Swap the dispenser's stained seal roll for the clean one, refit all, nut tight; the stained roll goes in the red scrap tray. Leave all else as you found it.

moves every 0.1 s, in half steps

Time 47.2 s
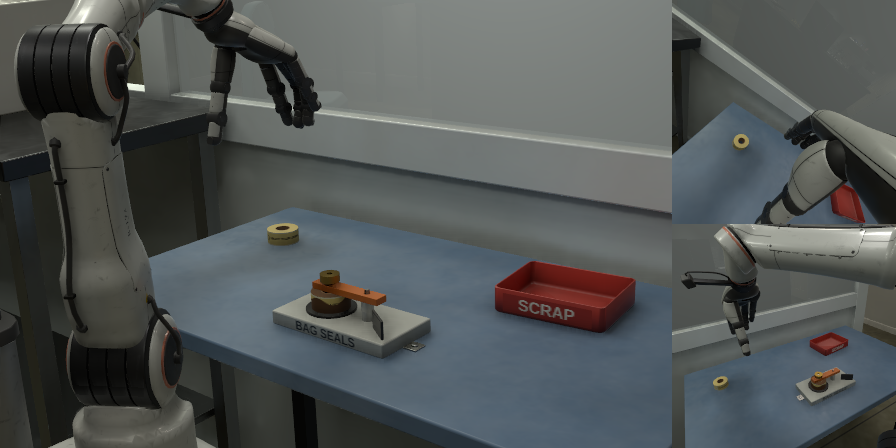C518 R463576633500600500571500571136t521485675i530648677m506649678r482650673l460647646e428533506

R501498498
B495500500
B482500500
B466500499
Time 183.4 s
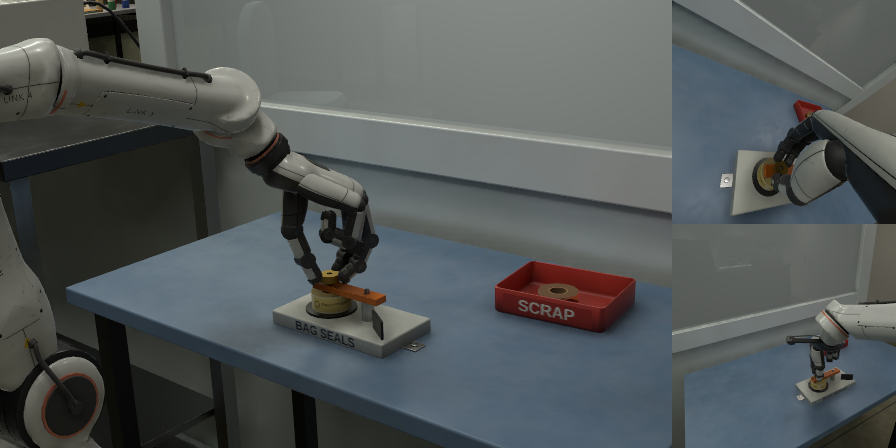C518 R491618576500600501597500525019t521546676i534585677m509587678r486561580l469559572e397534481

R501498498497570501500
R501498498497578501500
R501498498499590502500
R501498498499600502500
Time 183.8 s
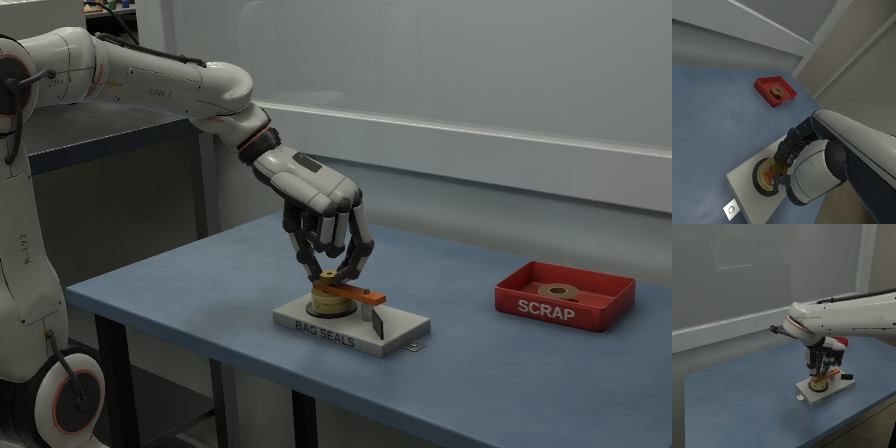C518 R491618576501600502593500463019t521546676i534585677m509587678r486561580l469559572e407532492

R501498498498602504500
R501498498498604504500
R499498497497606505500t505528490m499484492
R497498496497600505500
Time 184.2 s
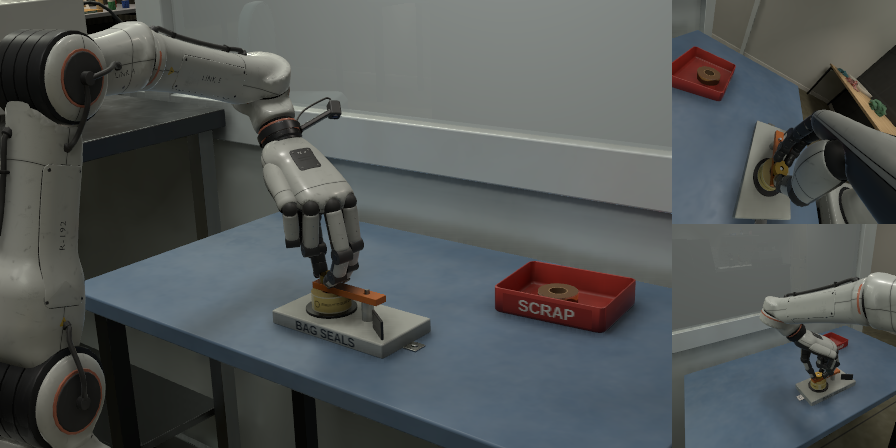C518 R492619576502600501540500409017t515547675i534583677m509587678r486561580l469559572e419535514

R497498496498574504500t510527491
R495496496500540504500
R494496495500516504500t515527491m499483493
hold
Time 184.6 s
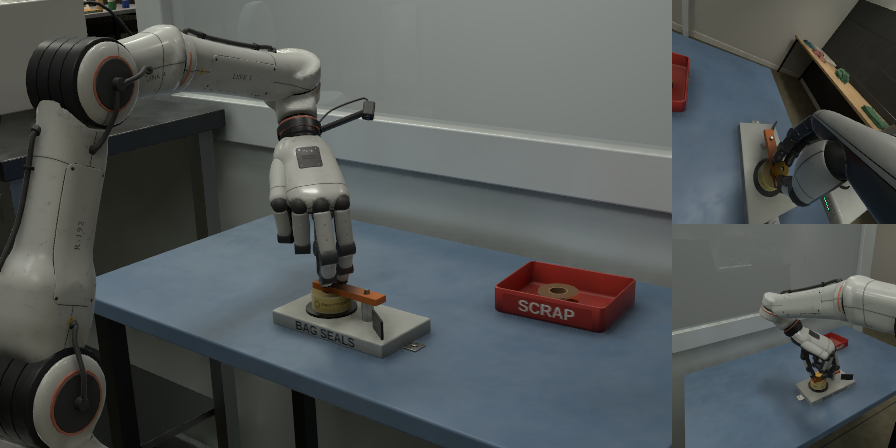C518 R492619576501600499516499401017t513547675i534582676m510588678r486561580l469559572e426538522

hold
Rt509515496i498495498m499491496
Rt501501500i500499500m500499500
Rt500499500i500501500m500501500
Rt500499500i500502500m500502500
Rt500499500i499502500m500502500
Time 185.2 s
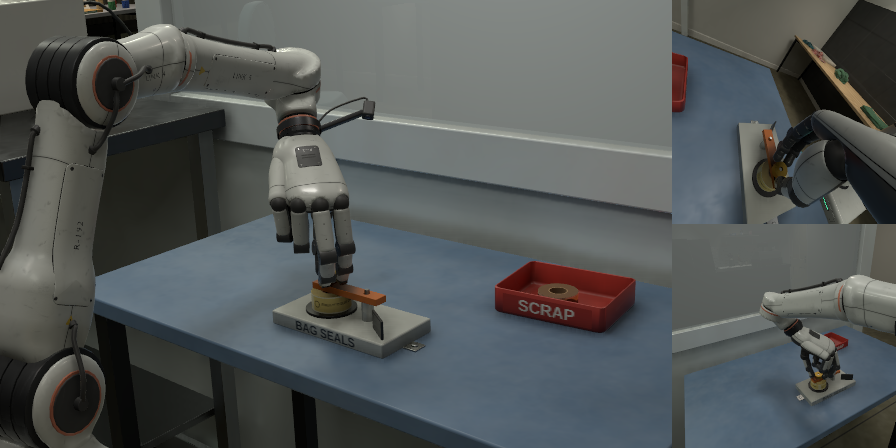C518 R492618576501600499515499401022t513544676i535585677m510589678r486561580l469559572e426538522

Rt500498500i499501500m500503500
Rt503494500i499506500m500504500r500499502l500499502
R498500499t506495501i499507501r500497508l501497508
Rt506497501i500507501r500498506l500499506
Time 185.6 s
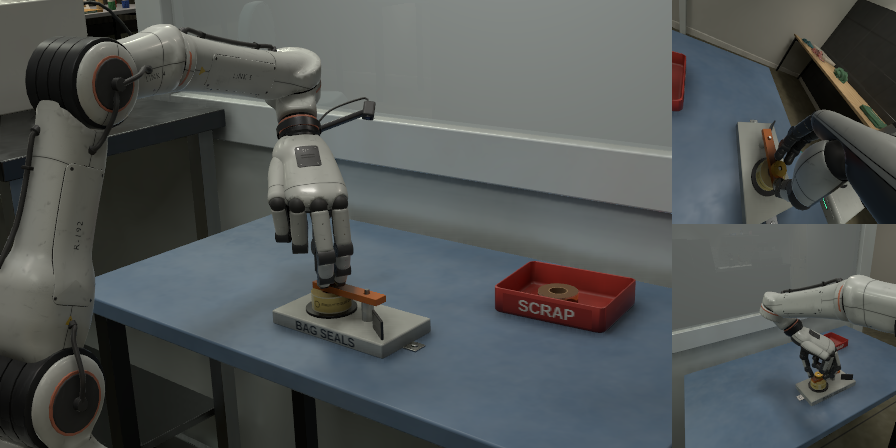C518 R491618576500600500515500401031t516540676i534591677m510593678r486560583l469558575e426538522

Rt505499501i500503501r500496506l500499503
R499486497t503496500i500505500m499505500r500497505l501498504
R499460497t502491500i500509500m499510500l501498504
R501428498t501490500i500510500m500511500r500500503l501499505
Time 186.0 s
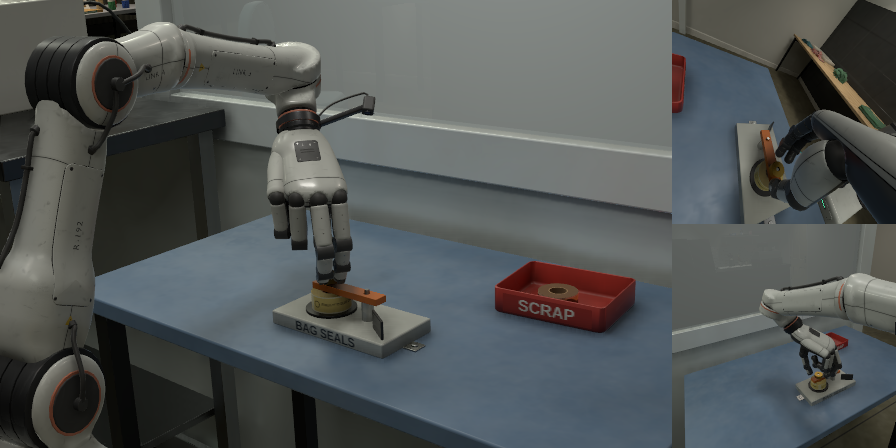C518 R491615576500600500515500401042t521535677i534598678m509598678r486556590l470555582e426538522

R499398497m500507500r500501502
R499390497r500501502
R499412497r500501502
R500444500
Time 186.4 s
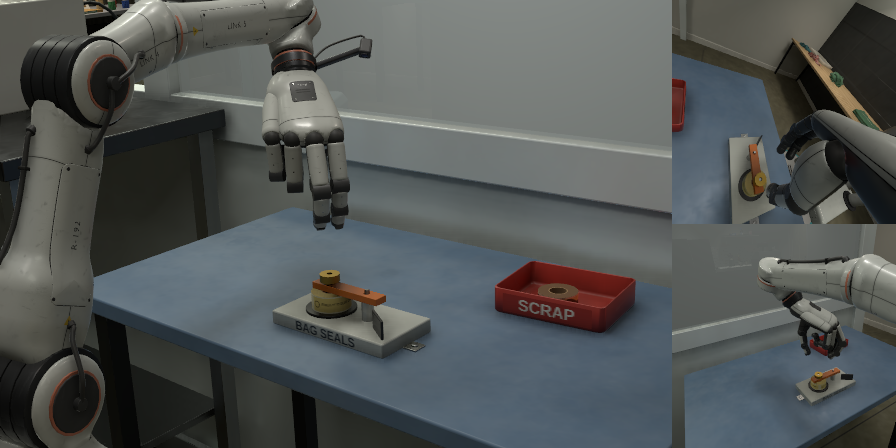C518 R491595576500600500515500401056t521528677i534605678m509605678r486557593l470555584e425537521

R501472498
R501492498500500500500
hold
hold
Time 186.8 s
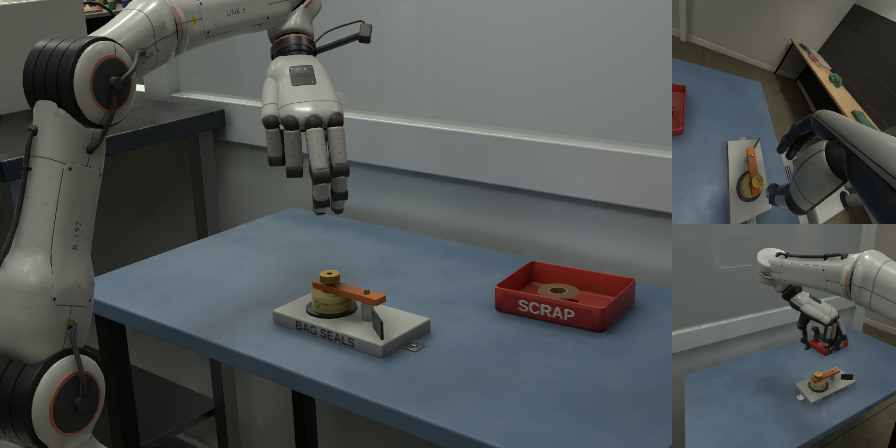C518 R492590576500600500515500401056t521528677i534605678m509605678r486557594l470555584e426538521

hold
hold
R499498497
hold
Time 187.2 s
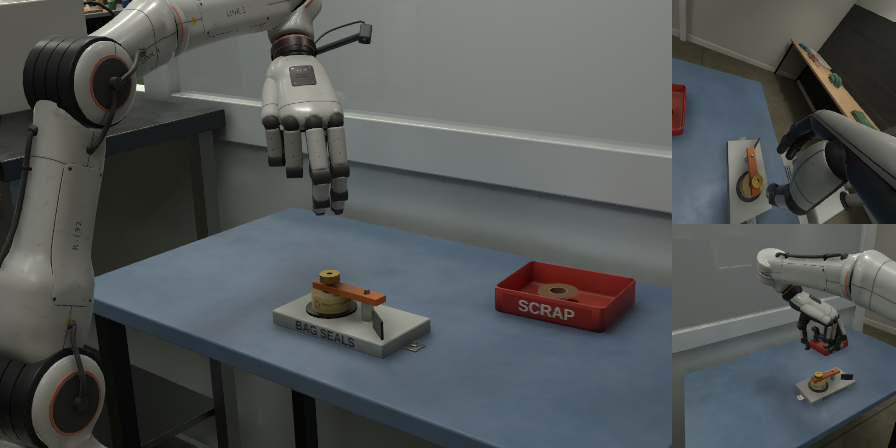C518 R491590576500600500515500401056t521528677i534605678m509605678r486557594l470555584e426538521

hold
R499498497
hold
hold
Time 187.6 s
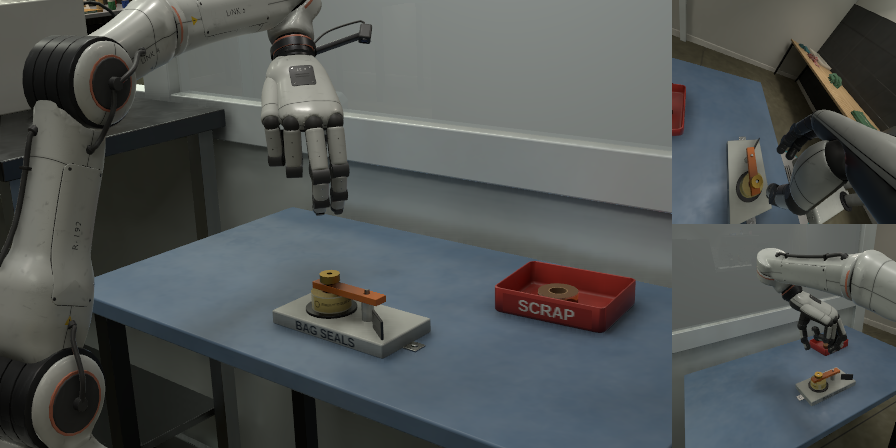C518 R491590576500600500515500401056t521528677i534605678m509605678r486557594l470555584e426538521

done
